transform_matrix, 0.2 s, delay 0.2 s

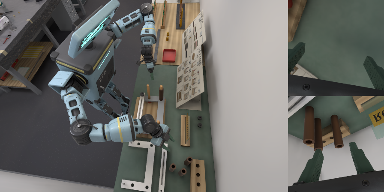R 667 -351 218, 59 -11 -80, 19 98 0, 50. L 382 158 133, 15 -22 -97, -50 83 -26, 110. Base. Camera 678 -568 1084, -25 46 -85, 94 34 -9
right matrix: -0.788 0.187 0.586 0.667 0.151 0.982 -0.111 -0.351 -0.596 0.001 -0.803 0.218; gripper: 0.050
left matrix: -0.856 -0.496 0.145 0.382 -0.517 0.828 -0.218 0.158 -0.012 -0.261 -0.965 0.133; gripper: 0.110
base: 0.000 0.000 0.000

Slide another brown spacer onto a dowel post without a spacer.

right matrix: -0.735 0.304 0.607 0.663 0.236 0.953 -0.192 -0.420 -0.636 0.002 -0.771 0.191
